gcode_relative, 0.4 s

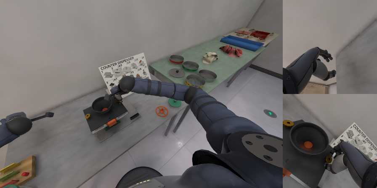R 552 -32 174, 1 0 -100, 91 42 1, 16, tips 16 25 124, 15 66 126, 7 45 69, -10 41 61, -21 41 56. L 577 483 152, 12 48 -87, -87 -38 -33, 38, tips 15 -20 124, 24 -73 126, 6 -73 125, -10 -40 66, -21 -39 60. Base. Head -21 47. Camera 125 -28 662, 64 -24 -73, -35 -94 0

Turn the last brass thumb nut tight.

T1 G91 G1 X0.0 Y0.0 Z0.0 A0.0 B0.0 C0.0 S10.9
T1 M100 (thumb) -18.0 6.4 0.3
T1 M100 (index) 17.2 -6.7 0.1
T2 G91 G1 X0.0 Y0.0 Z0.0 A0.0 B0.0 C0.0 S37.8
